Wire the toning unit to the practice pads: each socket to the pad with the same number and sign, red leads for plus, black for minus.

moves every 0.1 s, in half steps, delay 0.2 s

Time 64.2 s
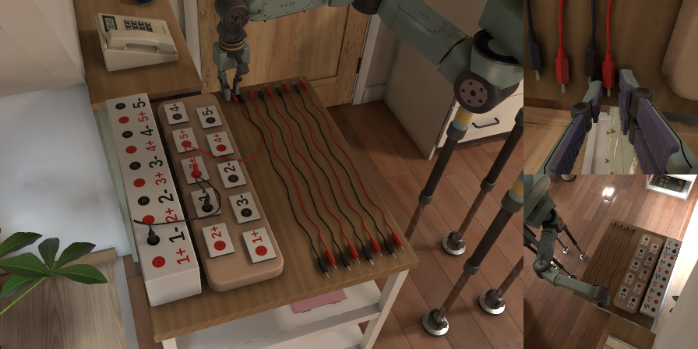C549 R489727524498600505409500458018e576665548

R500500500
hold
hold
hold
hold
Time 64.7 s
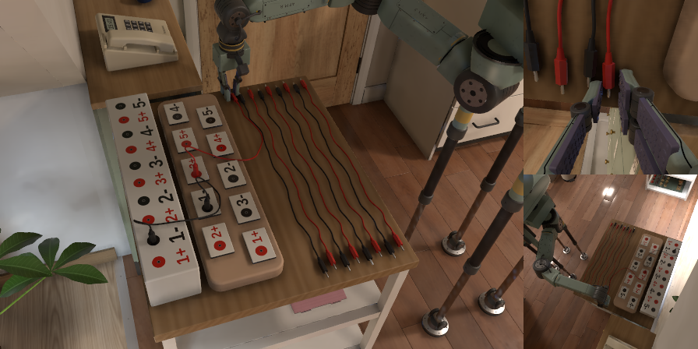C549 R489728524498600505409500458017e577665548

hold
R500500500500500500482
hold
hold
hold
hold
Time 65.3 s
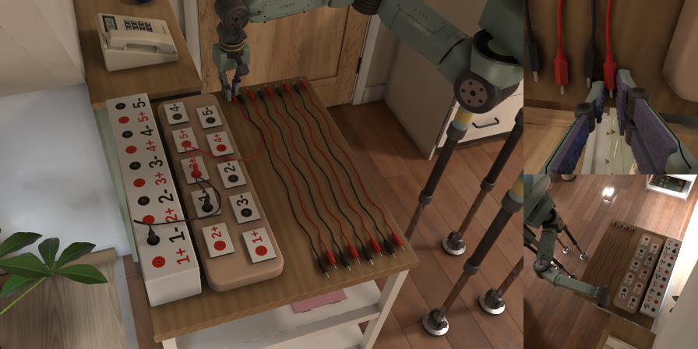C549 R489728524498600505409500458012e576665548

hold
hold
hold
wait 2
R497498496500502500500
R492496494498504499500
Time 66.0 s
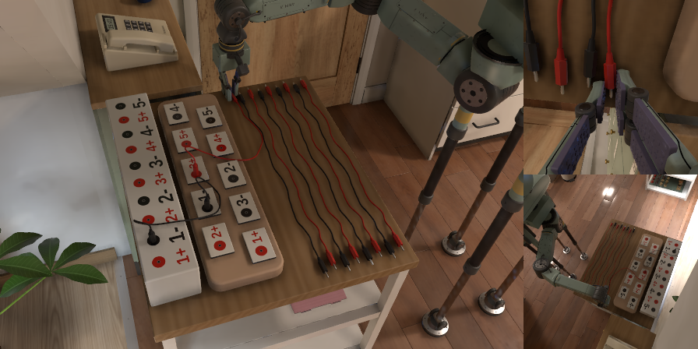C549 R489728524498600505409500458011e576665548

R487498494498508499500
R485502495500508500500
R489504495499506502500
hold
hold
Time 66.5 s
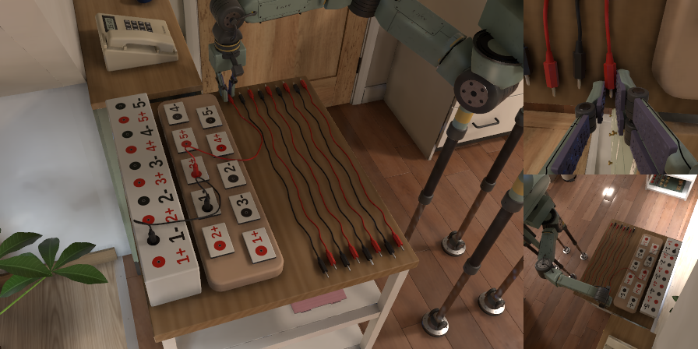C549 R486728522499600505407500462010e574666545

R500500500500500500510
R498498499500500500507
hold
hold
hold
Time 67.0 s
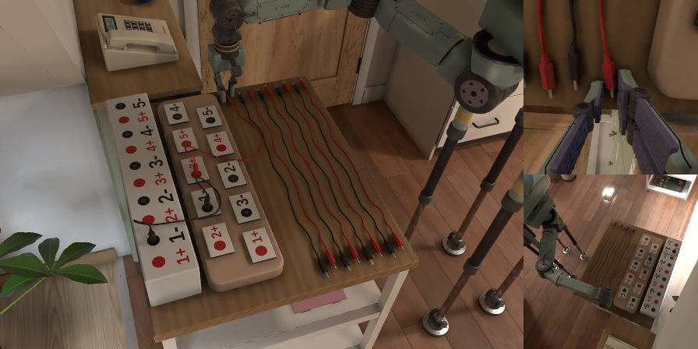C549 R486728522498600504407500463017e574666545

R503498495
R505498489
R509498482500498500500
R511498477
R512500475500498500500
R512504475
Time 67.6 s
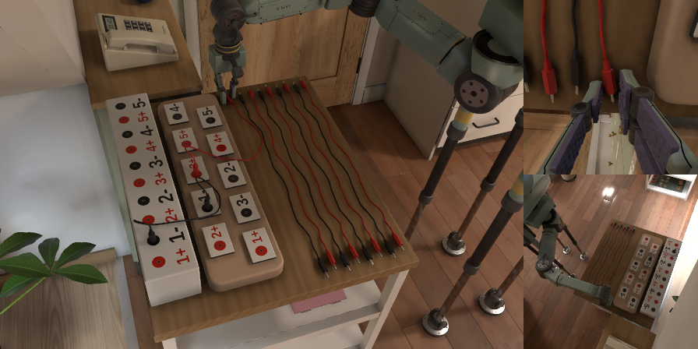C549 R487727520498600504407500463018e574665545

R507508481500498500500
R503508490
hold
hold
R501504498501500498482
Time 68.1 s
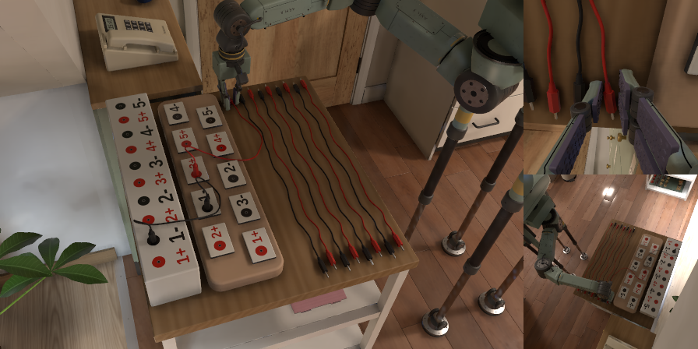C549 R489728515497600504408499461018e575665546

hold
hold
hold
hold
hold
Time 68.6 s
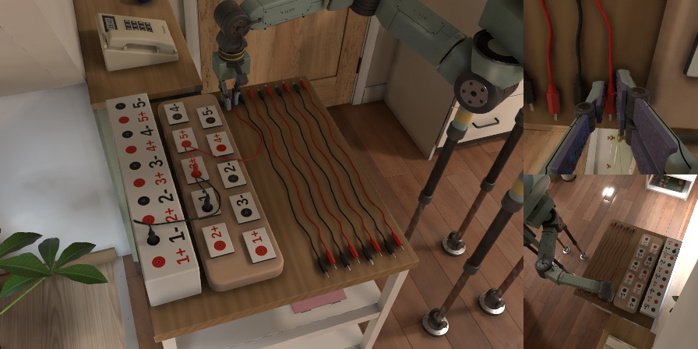C549 R489728515498600505408500461011e574665545

hold
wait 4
R500504500
R502496496497498496500
R503484493492498494500
R506460478483496485500
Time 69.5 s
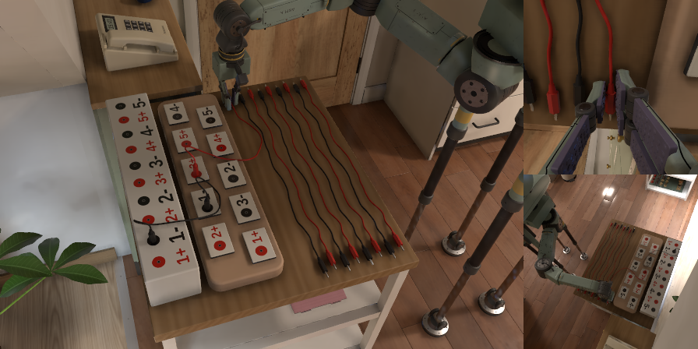C549 R489728515498600505408500461010e574665545

R510436456470492474500
R512426435462492468500
R513430424458496466500
R513436419457504466500
R514444416454510467500
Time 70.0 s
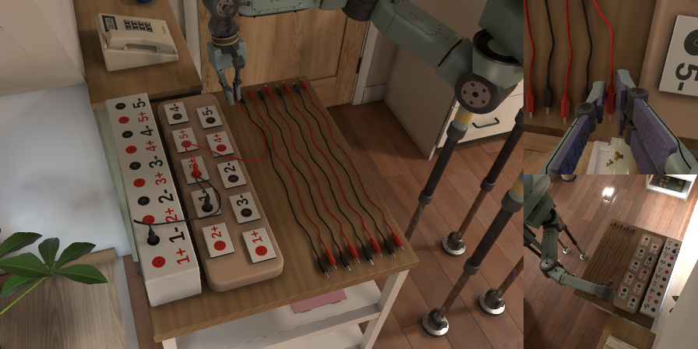C549 R491716506514598485410507456010e569666539

R513452419456516472500
R510456420454522475500
R505460425454528480500
R500464427454532484500
R496466431456536490500
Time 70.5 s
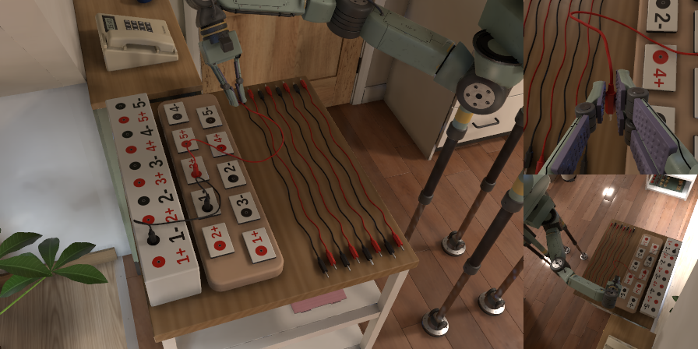C549 R494702485534578447409513461010e561672530

R493468432456538494500e536544564
R489470435459540498500
R485474435462542501500
R479476434462544504500
R476476435465546508500
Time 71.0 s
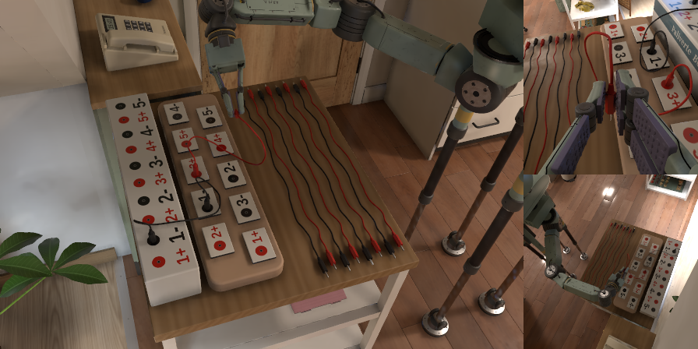C549 R493693467517548414402511486010e568682542

R472478435469548509500
R467480431472550513500
R461482430476550513500
R456484430480552513500
R453484428484552514500
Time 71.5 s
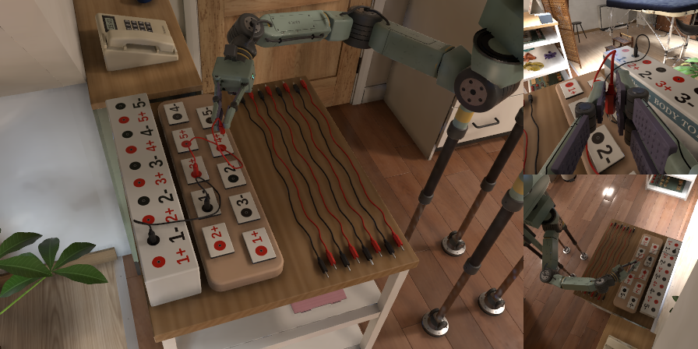C549 R486687449477521405403505524010e576695552

R455490429489550513500
R451494427493550510500e466318432
R440500426497552507500e458302381
R425508435503558504500e453344350
R415518452504560500500e450414351
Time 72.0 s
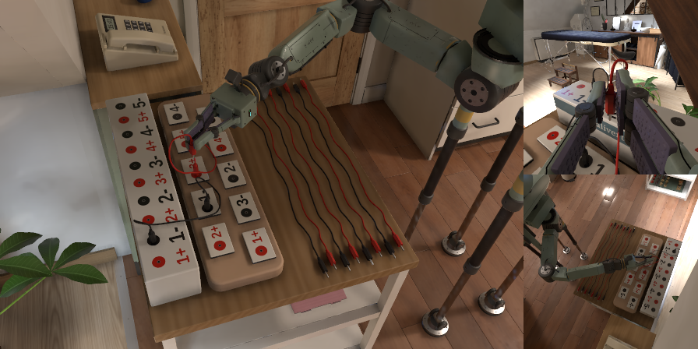C549 R474684430437504422422502563010e572674545

R415534474506558496500e449480375
R428546507504550495500e459526424
R444546528504538495500e469544463
R465538534502522496500e484538492
R482522527501508498500e495522506
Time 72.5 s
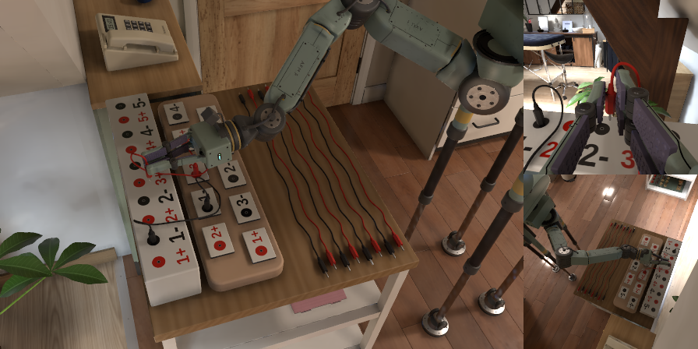C549 R454690420409506460460501591010e559657514

R494510513
R498502504
R500500500
hold
hold
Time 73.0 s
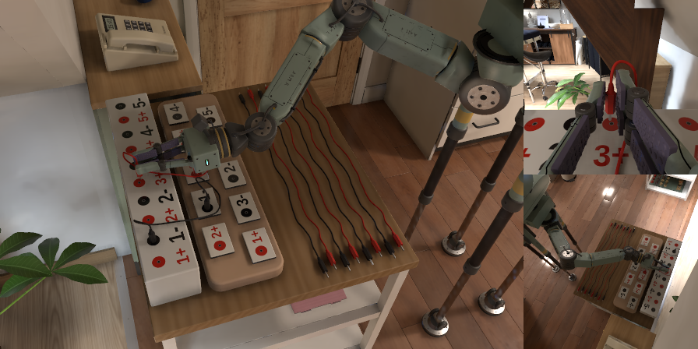C549 R449695425405508468468501595010e557663514

R500506500504500502500
R498510499505500503500
R498512499505500503500
R498510499
R496508498
R496506500
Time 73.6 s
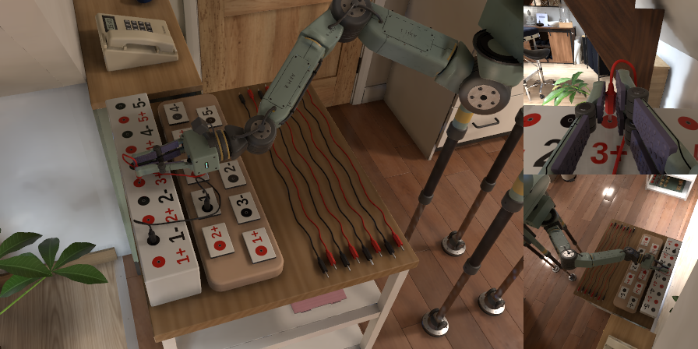C549 R448697425405507469469497595010e557663514

R496506500
R498508499
R500510500
R500512500
R500514500
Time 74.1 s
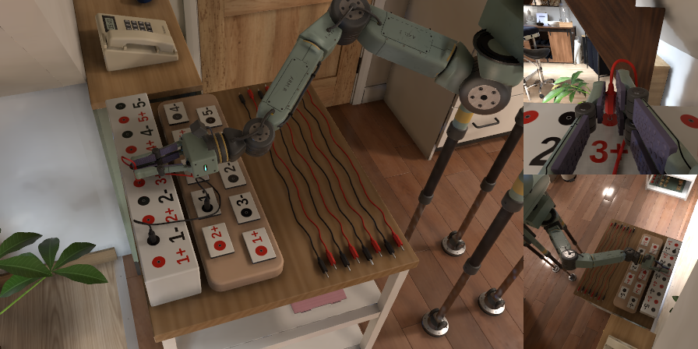C549 R448699425405507469468497595010e556665513

R500516500
R500516500501500498500
R499520502502500496500
R497522501503500495500
R497526501
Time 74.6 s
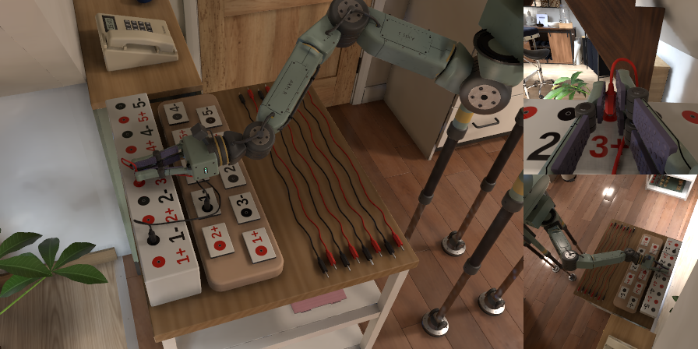C549 R448700425405506469469497595010e556667513

R498526499501500494500
R497528501502500492500
R497532501
R496536500503500490500
R496542500
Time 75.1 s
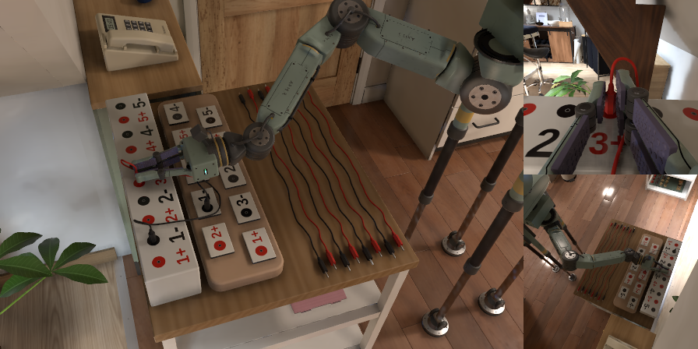C549 R448701425405507469469497595010e555667513

R496546500
R496550500
R496550500
R497550501
R497552501
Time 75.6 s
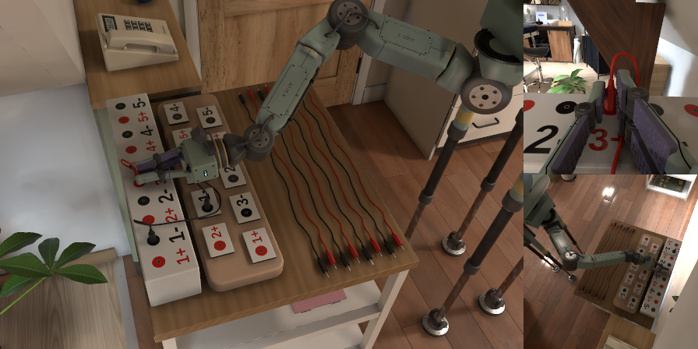C549 R448703425405507469469497595011e555669513

R495508497501500498500
hold
hold
R496508500
hold
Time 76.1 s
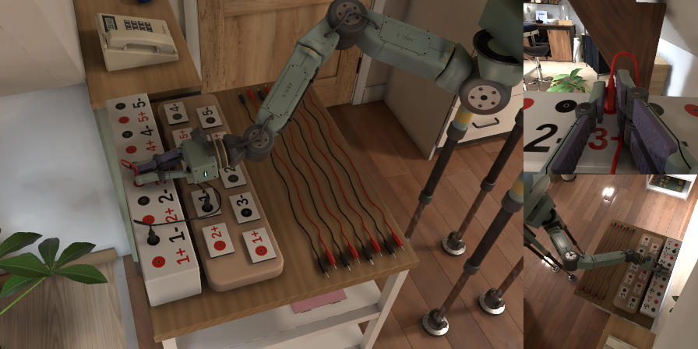C549 R448703425405507469468496595010e555668513

hold
R498502499500500500500
hold
hold
hold
R500500500
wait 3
R500500500500500500510
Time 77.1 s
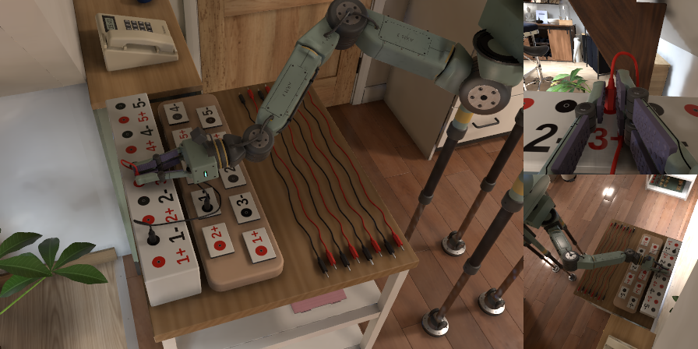C549 R448703425405507469468496595010e555668513

R498502499500500500507
R496506498
R496508500498500499500
hold
R499508502
R501508503
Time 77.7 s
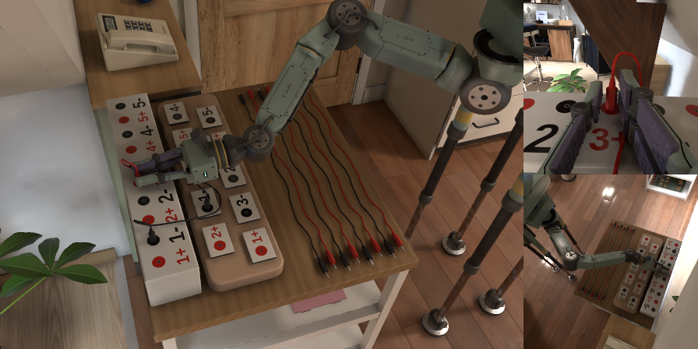C549 R447703425405507469468496595017e555669513

R515502505500502500500
R539496512499504497500
R559480511497516492500
R567464504494534484500e508456484
R571460490492546476500e495478464
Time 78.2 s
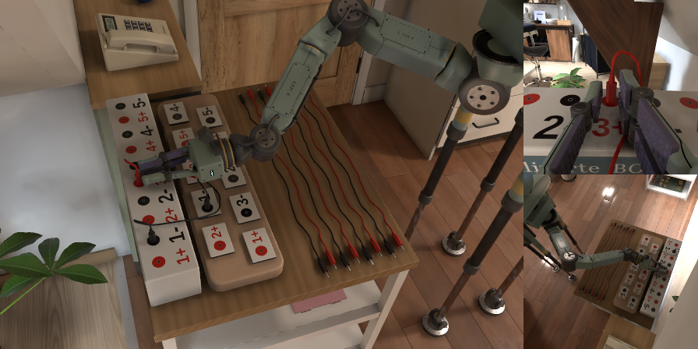C549 R453703426405508471471497596018e556667515

R576468481490548471500e487496449
R579474474489546468500e485496435
R579478470488542465500e489486426
R579480465483540461500
R577486464482536460500
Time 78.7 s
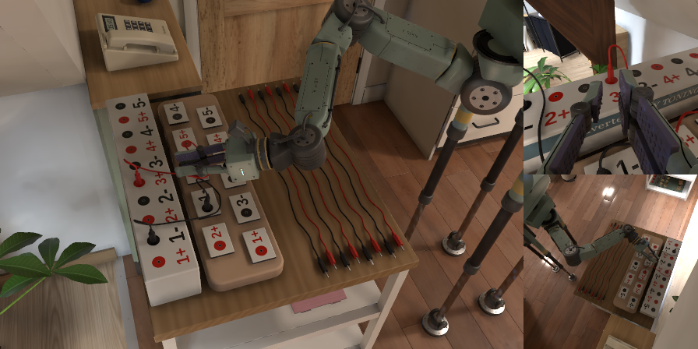C549 R472694423405530506509508599018e555661506

R578492462479532456500
R578496462477526456500e499494446
R577498462474524456500e502490454
R577500462473524456500e500498458
R577504462473524456500
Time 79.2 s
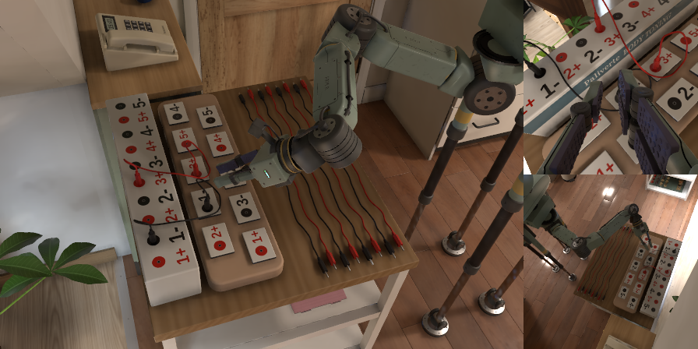C549 R492691413427565521541516590018e554659490

R577508462472524457500e498512468
R579508461472528457500e502500472
R579510461473530460500e501502476
R577514460474534463500e500504482
R577518460475536465500e499504484
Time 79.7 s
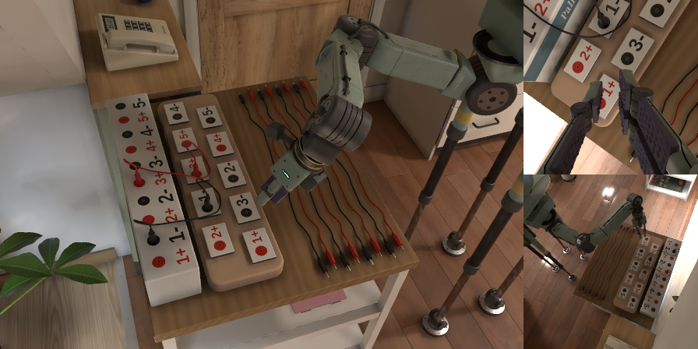C549 R513692403462591514566517573018e554659481

R574520463477540469500e501500494
R574526463479544470500e498506495
R563530466481542475500
R549534473482538478500
R534532481486530482500
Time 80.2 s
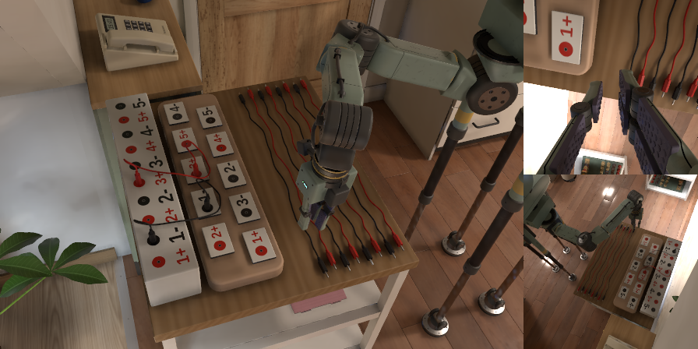C549 R533698393492600501590507542018e554660478

R518526491490520488500
R508516497495510496500
hold
hold
R498504499
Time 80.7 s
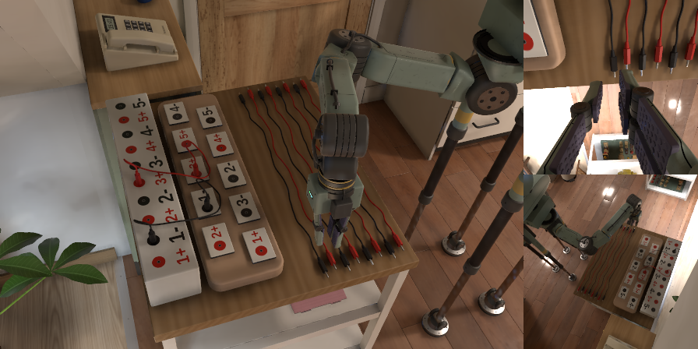C549 R539704390502600493597500523018e552667480

R498518504500498500500
R498538508500494500500
R498564513502490501500e493528519
R498582513502486501500e492534516
R499584511503488499500e492540512
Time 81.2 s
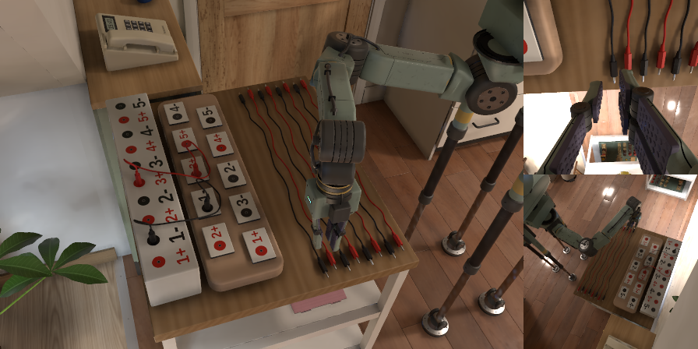C549 R539709391502600493597500526018e551669481

R500572504502492501500e494536508
R499552502e497526507
R500532500500498500500e498516504
R500514500
hold
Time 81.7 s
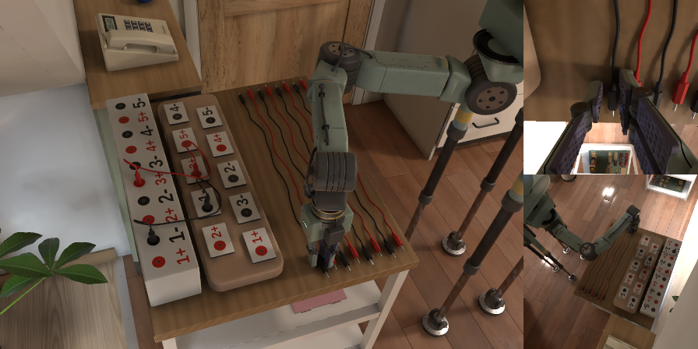C549 R538728392502600495594500533018e550678484

hold
R500504500500500500482
hold
hold
hold
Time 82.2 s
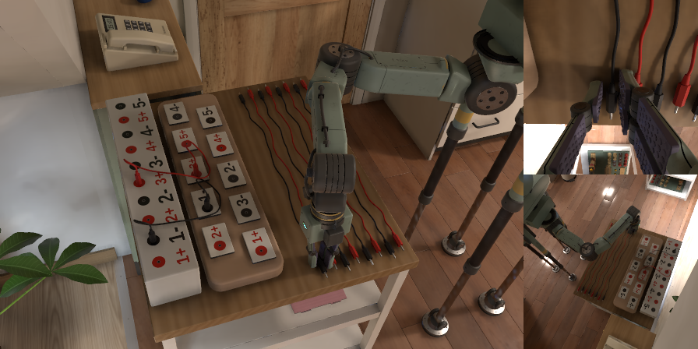C549 R538728392502600495594500533017e550679484

hold
hold
hold
hold
R498504499
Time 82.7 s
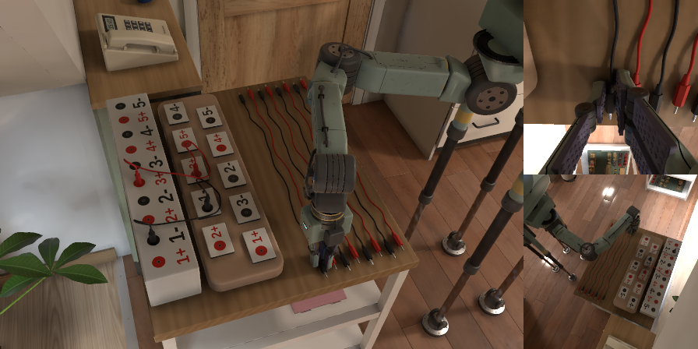C549 R539728392502600495594500533011e550679484

hold
hold
R496494503502498501500
R496480509507494503500
R490454522515484510500
R482432538525472517500
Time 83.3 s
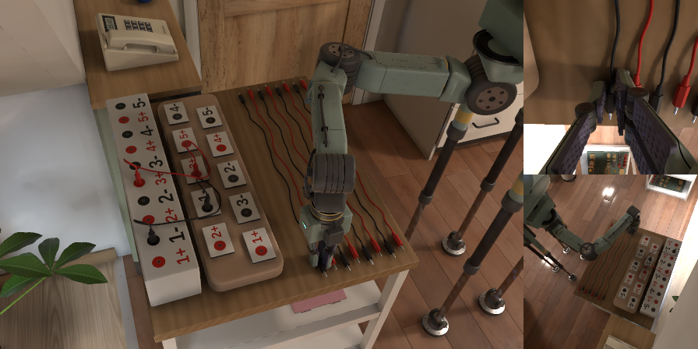C549 R538727393502600496594500534010e550678484

R475430546529464523500e514432489
R470440548529462527500e515434501
R469452550525462530500e514444516
R470460548523462531500
R469464545517460533500
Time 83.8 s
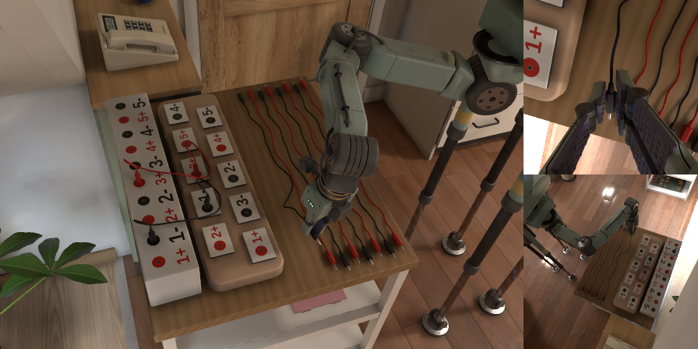C549 R532712403481597516580506559010e552665482

R469468541515460534500
R469472541512462535500
R471474541509462536500e519468567
R471476541505460536500e520478579
R470478539503462535500e512508586
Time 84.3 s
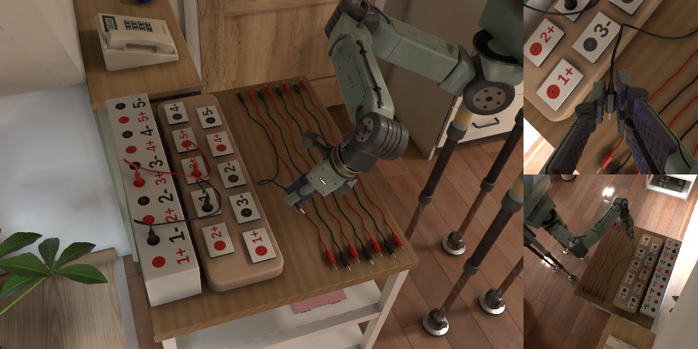C549 R524703415447583516551516585010e556655493

R468478542502462537500e510530594
R466480543501462538500e514546600
R465480545500464540500e524546607
R460482550500466542500
R457486552504468542500
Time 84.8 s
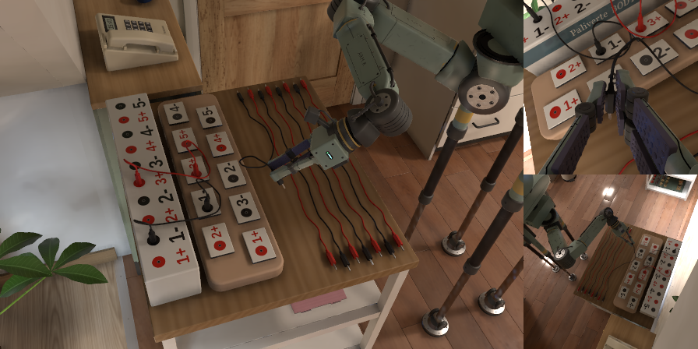C549 R516697426420560494511524596010e560658516

R451494554507470546500
R447510550510474547500
R445528540515480547500
R452544526515484543500
R463554511514488536500
